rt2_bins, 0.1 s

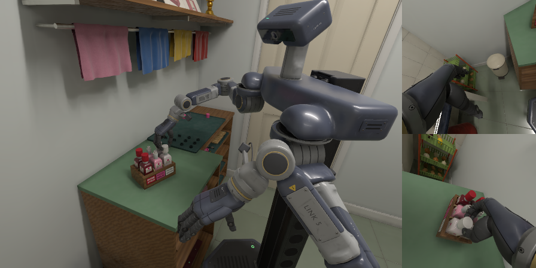R 461 -253 166, 0 -1 -100, 86 52 -1, 24, tips 14 27 124, 24 66 125, 7 65 125, -9 41 57, -21 41 52. L 293 294 264, 0 0 -100, -100 0 0, 96, tips 15 12 123, 21 -106 124, 4 -106 125, -13 -107 122, -28 -104 102. Base. Camera 343 619 678, -6 -89 -45, -100 5 4

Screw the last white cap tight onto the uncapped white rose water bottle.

0 128 128 128 127 128 100 232 128 128 128 128 128 128 128 128 128 128 128 128 128 128 128 128 128 128 128 128 128 0 128 128 128 128 128 128 128 128 128 128 128 128 128 128 128 128 128 128
